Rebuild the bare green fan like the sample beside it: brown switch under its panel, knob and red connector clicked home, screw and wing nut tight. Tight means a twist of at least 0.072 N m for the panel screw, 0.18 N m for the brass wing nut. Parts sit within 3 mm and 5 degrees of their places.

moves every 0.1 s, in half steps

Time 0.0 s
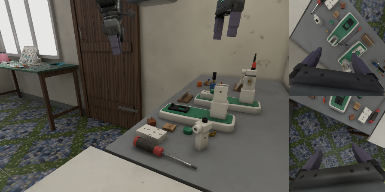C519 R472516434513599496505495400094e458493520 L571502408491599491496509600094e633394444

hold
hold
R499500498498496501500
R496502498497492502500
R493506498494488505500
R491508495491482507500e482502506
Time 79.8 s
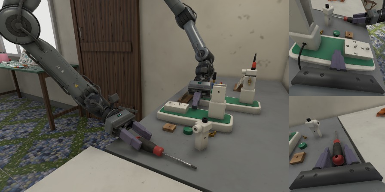C519 R500577360577534446442500418046e413491377 L552572414461556427412501547000e560474513

R503514498500500500497
hold
hold
hold
R498502501500500500497
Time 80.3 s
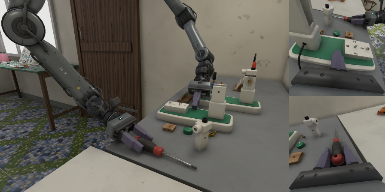C519 R501579359577534446442500418043e415492378 L552572414461556427412501547000e560474513

hold
R498500501500500500497
hold
R497500500500500500497
hold
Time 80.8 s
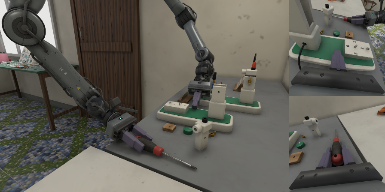C519 R501579359577534446442500418034e415492378 L552572414461556427412501547000e560474513

R497500500501500502497
R498500501
R498492501
R498474501
R496452495500494503500
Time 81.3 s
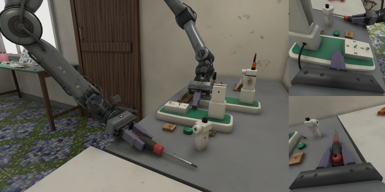C519 R501576359577535446442500418033e413491376 L552572414461557427412501547000e560474513

R493432491502482506500
R491424489503472508500
R491426489505468509500
R493434495506466511500
R496440501504464512500
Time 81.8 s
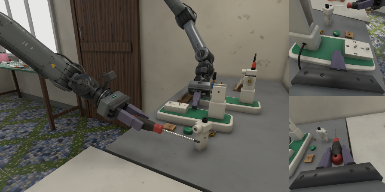C519 R500559357583542464461499408033e400473350 L552572414461556427412501547000e560474513

R501444504503464510500
R504448512503466510500
R506452518502466512500
R506454521502466512500
R509458524502466512500
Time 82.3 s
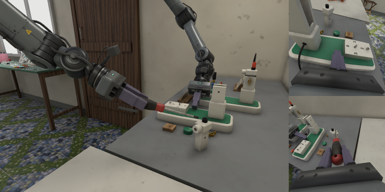C519 R501544361584554497497499400033e400453330 L552572414461556427412501547000e560474513

R511460527500464513500
R514462530498466514500
R513462533498466514500
R515464539497468515500
R517466540493472521500
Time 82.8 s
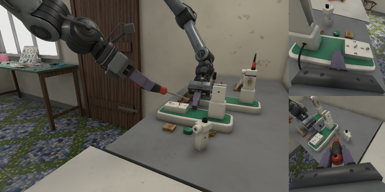C519 R504533369573565521528499404033e404441321 L552572414461556427412501547000e560474513

R519468544489476524500
R522472544488480527500
R522476547487484528500
R523478548482486529500
R523480551480488529500e614574499
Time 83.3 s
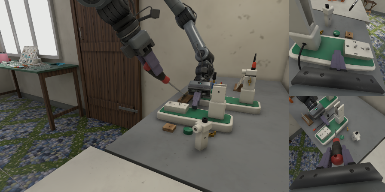C519 R510526382549584522546497411033e416450320 L552572414461556427412501547000e560474513

R525482551481490528500e659568501
R526486546481490525500e678550509
R521492537485492520500e660528519
R518496532487494516500e641510523
R516496536488496514500e646476517
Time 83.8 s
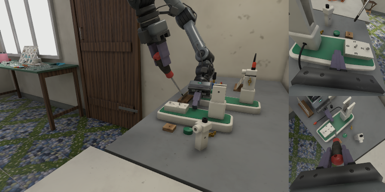C519 R516522392532594512554492416033e457461323 L552572414462556427412501547000e560475513

R519496541488494517500e667434518
R524500547485494520500e688408540
R528502552482494519500e680406569
R533502558479492519500e659414598
R537502565479490522500e639420624
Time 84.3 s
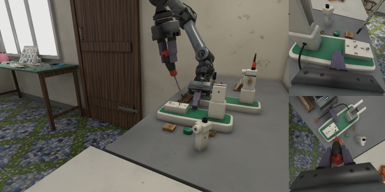C519 R524522406514599496561488421033e503439339 L552572414461556427412501547000e560475513

R530502558484492518500e598434608
R519500541489494512500e559450578
R507500522493464511500e541434555
R502500509494422512500e534404547
R500498500496400514500e520422532
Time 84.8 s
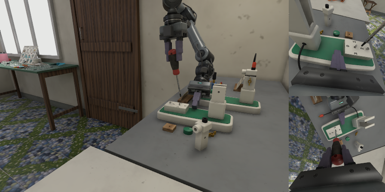C519 R529522415505599487578488439033e521419361 L552572414461556427412501547000e560474513

R497498500496394514500
R497500502496392514500
R498500501496394514500e503482508
R500506500497426510500
R499516498498468504500
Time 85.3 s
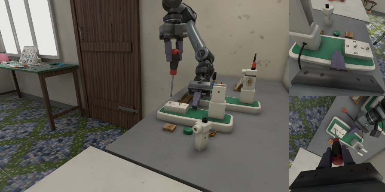C519 R529523414505599487594500535033e523412364 L552572414462557427412501547000e560474513

R498518501
R497512502
R498506501
hold
hold
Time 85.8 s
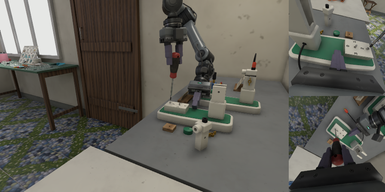C519 R529525414505599487593500538033e523413365 L552572414461556427412501547000e560474513

hold
R496504501
R494508499
R496510501
R498510501
R498508501
